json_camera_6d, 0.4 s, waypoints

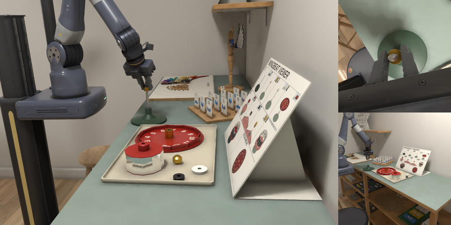R -90 -105 1287, 25 69 67, 91 7 -41, 23. Base. Camera 398, -5 -96 -28
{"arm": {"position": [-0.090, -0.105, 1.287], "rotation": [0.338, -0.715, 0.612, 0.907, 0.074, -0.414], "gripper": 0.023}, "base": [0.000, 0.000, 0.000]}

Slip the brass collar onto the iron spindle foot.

{"arm": {"position": [-0.086, -0.046, 1.304], "rotation": [0.341, -0.714, 0.611, 0.906, 0.077, -0.416], "gripper": 0.000}, "base": [0.000, 0.000, 0.000]}
